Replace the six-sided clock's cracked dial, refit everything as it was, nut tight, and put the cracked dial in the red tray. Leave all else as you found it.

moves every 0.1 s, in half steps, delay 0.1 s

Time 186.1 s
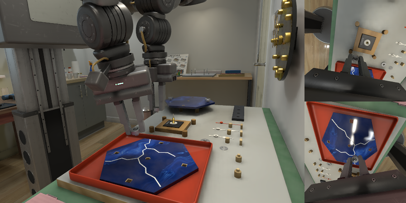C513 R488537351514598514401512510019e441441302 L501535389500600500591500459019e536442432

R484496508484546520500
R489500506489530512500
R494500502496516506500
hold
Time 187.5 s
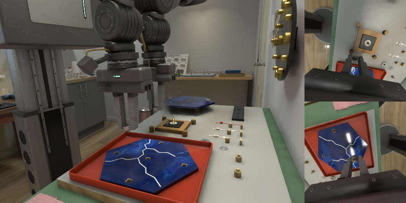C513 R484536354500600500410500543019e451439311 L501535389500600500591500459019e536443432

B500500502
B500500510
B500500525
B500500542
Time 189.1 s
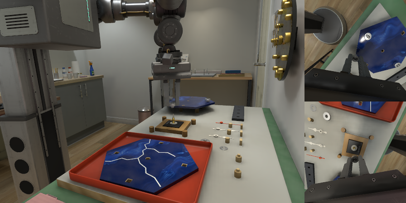C513 R514536399500600500400500498019e503439347 L513535438500600499600500504019e525442493

hold
hold
hold
hold
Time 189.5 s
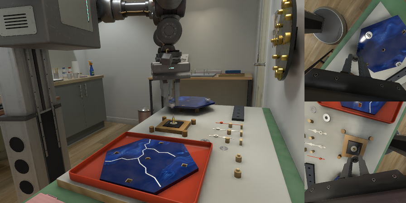C513 R513536399500600500400500498019e503439346 L512535438500600500600500504019e525442492

hold
hold
hold
hold
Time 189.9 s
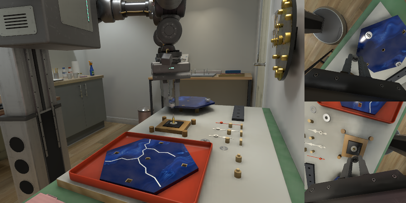C513 R513536398500600500400500498019e503439346 L512535438500600500600500504019e525442492

R505500513500504500500 L510500509500504500500e501488504
R511500526500510500500 L522500520500510500500e502480516
R518500545500518500500 L540500535500518500500
R524500557500522500500 L553500547500524500500
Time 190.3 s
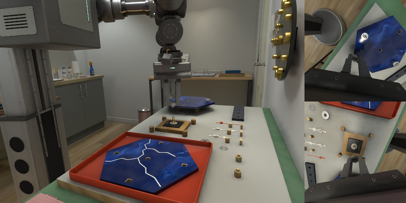C513 R515536402500600500400500503019e503439348 L515535440500600500600500499019e525440493

R528500567502526499500 L564500556500528500500
R531500570502528499500 L565500558500530500500
R530500572502528499500 L564500556500530500500
R529500570502528499500 L566500555499530498500
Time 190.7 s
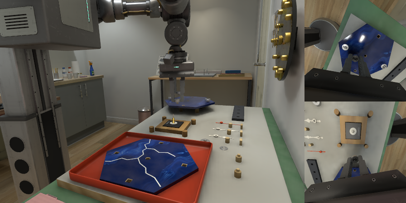C513 R521536415500600501402500521019e505441360 L528535451500600500598500480019e525438503

R528500567502526499500 L563500554499528498500
R526500561500524500500 L560500551499526498500
R521500548500520500500 L546500541500520500500
R514500533502514499500 L531500527500514500500
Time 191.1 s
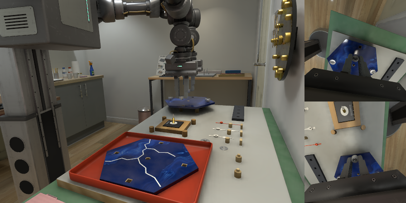C513 R526536428500600501407499537019e506444373 L540535461500600499593500462019e525437512

R508500516502508499500 L515500512500508500500
hold
hold
hold
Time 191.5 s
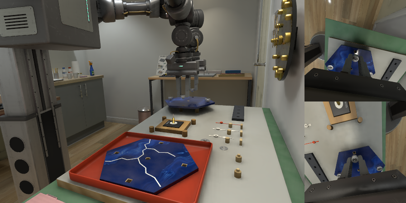C513 R528536431500600502409499542019e506445378 L543535464500600499591500458019e524436514

L498500501
hold
hold
hold
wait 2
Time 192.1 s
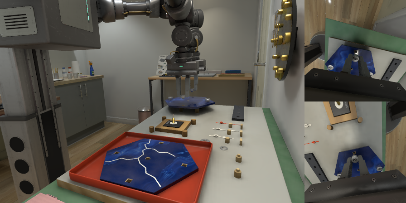C513 R528536431500600502409499542019e506445378 L543535464500600499591500458019e524436514

R499508498499488503500e501496510 L501510502502500499500
R498518494498476505500e498496511 L502520506
R498524494498470507500 L503526508501498497500
R498522494498472507500 L503524508
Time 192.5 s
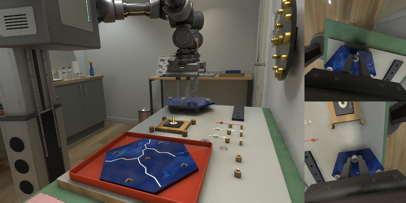C513 R527538430498600501405498532019e506444379 L543538464500600500591500458019e524438513

R499520496499482504500 L501520504
R499516498 L500514500
R500512500 L499512498
R500512500 L499512498
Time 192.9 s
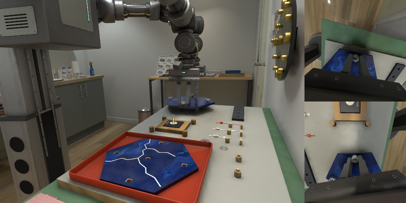C513 R527542430495600500403495522019e505446381 L544542465501600500591499458019e524440513

R500512500 L500512500
R500514500 L500514500e502502493
Le501504496
L500514500
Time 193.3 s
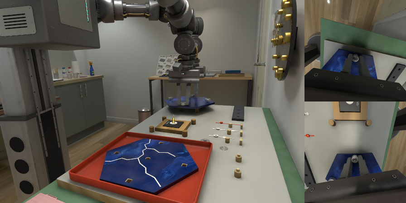C513 R527543430495600500403496522019e505447382 L544543465502600500591498458019e524441513

hold
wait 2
R499512498 L500512500
R499514498 L500514500
hold
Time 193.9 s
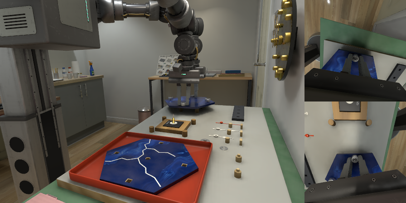C513 R527544430495600500403495522019e505447382 L544543465502600500591499458019e524441513

hold
hold
R500506500 L499506498
R501498502 L499498498
R501488502 L499488496
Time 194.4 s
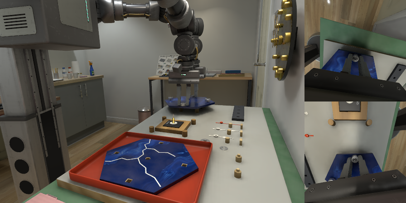C513 R527544430496600500403496522019e505448382 L544543465502600500591499459019e524441513

R501474502 L499474496
R497458499 L495458493
R492452490 L490452484
R482464462 L480464456
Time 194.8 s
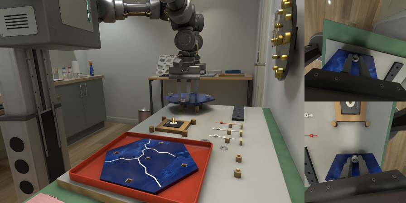C513 R527539429495600500403495522019e505445381 L543538464501600501591499459019e524439513

R474484433 L470484428e507488447
R468496414 L465496406
R465500406 L462498399
R463500407 L459498400
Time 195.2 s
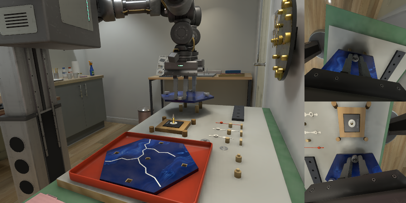C513 R522535416495600500403495522019e506441367 L538535451501600501591499459019e525436504

R462498409e488490405 L458498404
R463496411 L458498404
R462498409 L460498404
R464498409 L462498403
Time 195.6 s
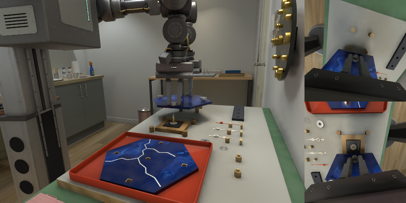C513 R514535398495600500403495522019e503440348 L530535433501600501591499459019e525438488

R464500409 L462498403e482502413
R468500420 L463500413
R473504435 L469504428
R484512461 L480512456
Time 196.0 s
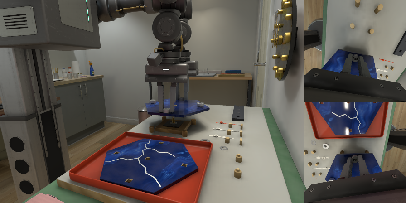C513 R507536381495600500403495522019e497440331 L523535416501600501591499459019e521439471

R495518487 L491518480
R503514501 L498514494
L499506498
R501500504
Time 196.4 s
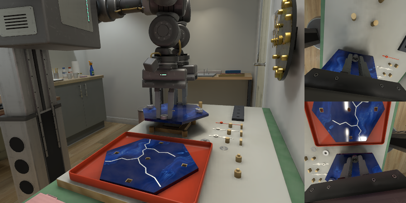C513 R506539377495600500403495522019e494442326 L522538412501600501591499459019e519442466

hold
hold
L497498497
hold
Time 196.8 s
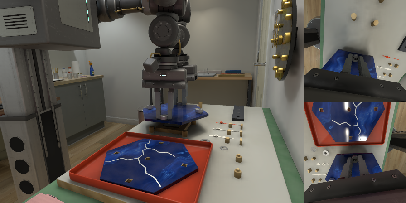C513 R506539377495600500403495522019e494442326 L522538412501600501591499459019e519442466

R501502504 L497502499
R501506504 L497506497
R501510502 L497510497
R501510502 L497510497
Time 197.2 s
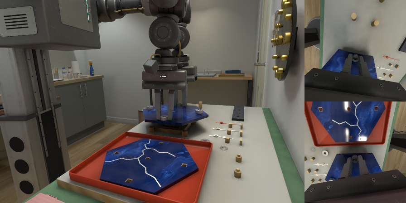C513 R506540377495600500403495522019e494443326 L522539412501600501591499459019e519443466

R501510504 L497510497
R501510504 L499510498
R501512504 L497512499
R501512504 L497512497
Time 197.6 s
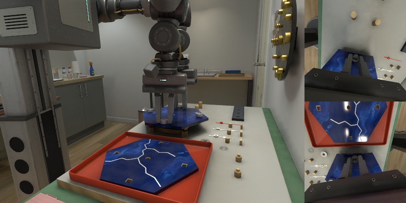C513 R506542377495600500403495522019e494444326 L522542412501600501591499459019e519444466

R501512504e501504504 L497512497
R501510504e501502504 L499510496
R501510504e501504504 L497510497
R501510502 L497510499
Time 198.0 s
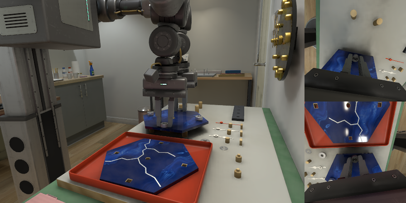C513 R506545377495600500403495522019e495446327 L522544412501600501591499459019e519446465

R500508500 L498508501
R500506500 L500506500
R500506500 L500508500
R500506500
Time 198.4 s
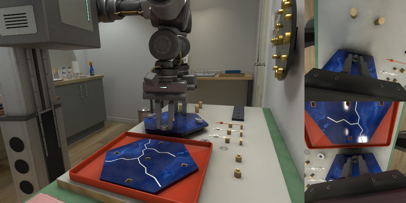C513 R506547377495600500403495522019e495447327 L522546412501600500591499459019e519447465

hold
hold
R500502500500500500517 L499502503500500500517
R500498500 L499500503
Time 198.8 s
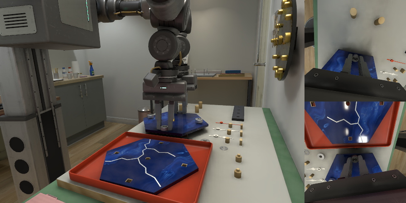C513 R506547377495600500403495522019e494447327 L522546412501600500591499459019e518448465

R500492500499500498500 L501492502
R499486498501500496500 L502482499501500502500
R499482498500500494500 L500480500499500503500
R499482498500500494500 L498482501
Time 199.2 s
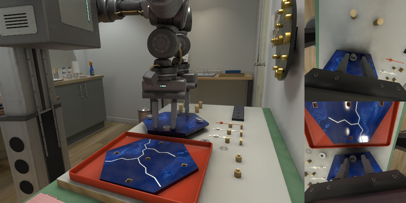C513 R506545377497600500403497522036e494447326 L522544412501600500591500459036e519447466

hold
hold
hold
R500500500500500500470 L500500500500500500470
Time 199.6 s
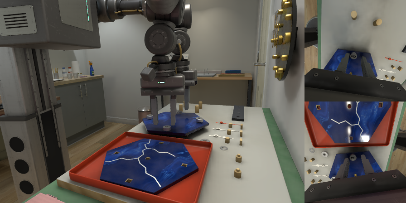C513 R506543377500600500402500522036e494445325 L522543413500600500591500459036e519445467

hold
L500498500
hold
hold
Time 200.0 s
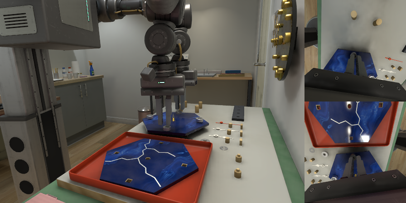C513 R506543377500600500402500522004e494445325 L522542412500600500591500459002e519445467

hold
R498502501 L500504500
R498508501 L500510500
R498514501 L498516501
R500514500 L498518501
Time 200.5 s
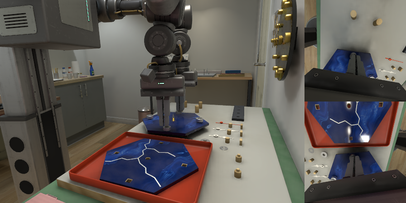C513 R505544377500600500402500522003e494446325 L522544412500600500591500459002e519446467

R502510499 L500514500
R500510500
hold
hold
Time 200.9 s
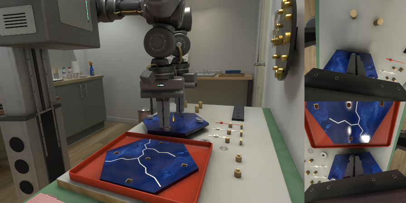C513 R505545377500600500403500522003e494446325 L522545412501600500591499459002e519447466

R502516499 L500518500
R500522500 L500524500
R500528500 L500532500
R500534500 L500538500
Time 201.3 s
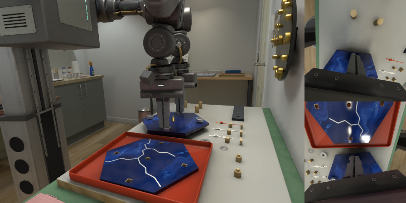C513 R506545377501600499402501522003e494447325 L522545412501600500591499459002e519447466

R500536500
L500540500
hold
hold
R500516500 L500518500
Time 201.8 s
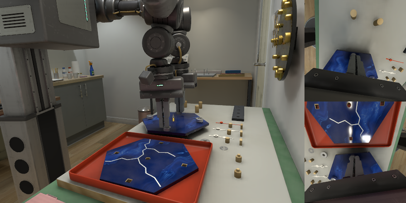C513 R506545377502600499403502522003e494447325 L522545412502600500591498459002e519447466

R502498499 L498498501
R506484498 L496484501
R515474495 L487472505e505472509
R539474484e498474494 L455472518
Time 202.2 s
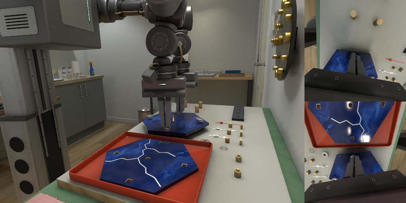C513 R507544376500600500402500522003e494446325 L522543413500600500591500459002e519447467

R567486479499502498500e504480505 L424484525
R589496499500510500500e517492530 L408498505
R593502529500518500500e529500558 L410504474501502502500
R581502556500524500500 L425502444
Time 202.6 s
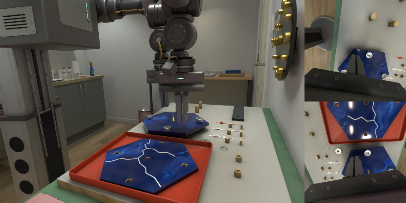C513 R520541375500600500404500526003e495443326 L507540415501600499591499459002e520444469

R558504569499526498500 L438502431501504502500
R534504560499522498500 L457502439
R522502543501516497500 L472502457
R511510519 L488510479
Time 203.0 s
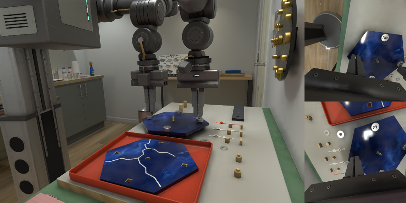C513 R531541386500600499409500541003e501444341 L496540403500600500590500457002e514446456

R505516507500502500500 L498516494
R500520500 L502520499
R500518500 L502518499
R500516500 L500516500
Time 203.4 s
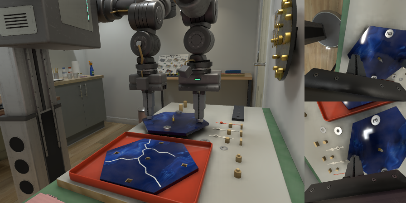C513 R532544388500600500410500543003e502446344 L495543401499600500590500457002e513448453

R500518500 L500518500
hold
L501516502
hold
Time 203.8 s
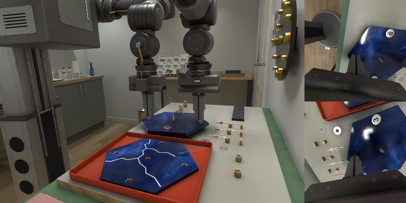C513 R532545388501600499410501543003e502448344 L495544401500600500590500457002e512449453

hold
R500518500 L501522502
R500524500 L501528502
R500528500 L501532502
R500534500 L501534502
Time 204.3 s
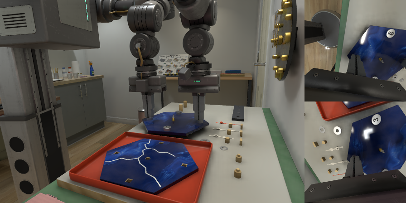C513 R532545388501600499410501543003e502448344 L495545401501600499590499457002e512450453

R500540500
R500544500
R499546498
hold
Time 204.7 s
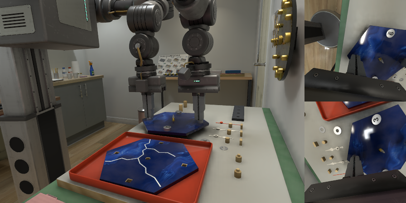C513 R532545388501600499410502543003e502448345 L495545401501600499590499457002e512450453

hold
L501536502
L501538502
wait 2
R500526500 L501522502
R499512498 L501510502501502504500
R499508496501506502500 L502506506501506502500
